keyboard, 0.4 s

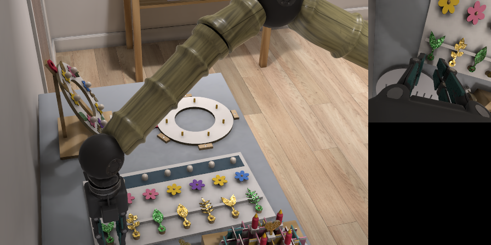R -153 906 753, 0 100 1, 96 0 28, 30. Camera 961, 1 62 79, 100 -1 0

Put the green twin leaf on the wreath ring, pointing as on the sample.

> a1 f17
